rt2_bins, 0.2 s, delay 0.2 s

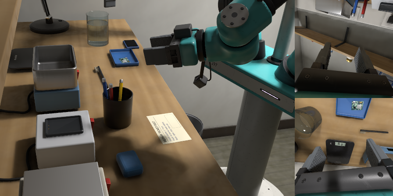R 598 -288 1062, 0 0 -100, 0 100 0, 94. L 689 155 1060, 66 -71 -25, 72 69 -4, 56. Camera 1110 751 1358, -49 -71 -50, -84 54 5

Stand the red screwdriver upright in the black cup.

1 128 128 128 128 128 128 0 128 128 128 128 128 128 103
